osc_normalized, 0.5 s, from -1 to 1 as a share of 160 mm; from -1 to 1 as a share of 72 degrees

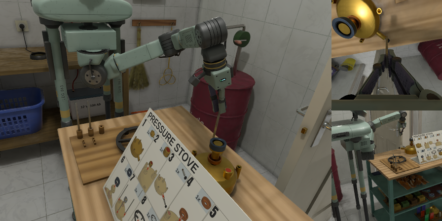R 727 292 217, 6 32 -95, -98 21 1, 6. Base. Camera 1225 -196 563, -76 43 -49, 46 89 7

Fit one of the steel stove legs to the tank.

[0.636, 0.054, 0.019, 0.002, 0.001, 0.002, 0.99, 0.000, 0.000, 0.000]
